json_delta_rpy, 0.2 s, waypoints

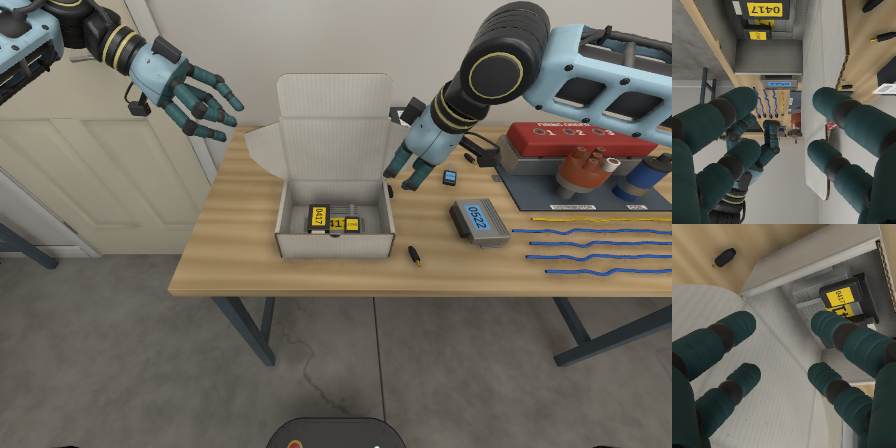R 508 -117 195, 36 21 -91, -84 50 -22, 31, tips 19 -24 131, 19 23 131, -19 23 131, -19 -23 131. L 559 183 256, 0 -74 -68, 100 0 0, 31, tips 19 24 131, 19 -23 131, -19 -23 131, -19 23 131. Base. Head 0 50. Camera 131 0 496, 64 0 -77, 0 -100 0

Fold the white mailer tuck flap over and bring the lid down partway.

{"right": {"position": {"x": -0.8, "y": -27.1, "z": 20.1}, "rotation": {"roll": -6.4, "pitch": -11.0, "yaw": 18.7}, "thumb": {"thumb_x": 0.0, "thumb_y": -0.4, "thumb_z": 0.3}, "index": {"index_x": 0.0, "index_y": 0.2, "index_z": 0.3}, "middle": {"middle_x": 0.0, "middle_y": 1.1, "middle_z": 0.3}, "ring": {"ring_x": 0.0, "ring_y": -0.2, "ring_z": 0.3}}, "left": {"position": {"x": 27.4, "y": -29.2, "z": 29.6}, "rotation": {"roll": -16.5, "pitch": 0.1, "yaw": 0.0}, "grip": 0.29, "thumb": {"thumb_x": 0.0, "thumb_y": 0.4, "thumb_z": 0.2}, "index": {"index_x": 0.0, "index_y": -0.5, "index_z": 0.4}, "middle": {"middle_x": 0.0, "middle_y": -1.3, "middle_z": 0.4}, "ring": {"ring_x": 0.0, "ring_y": 1.0, "ring_z": 0.4}}}
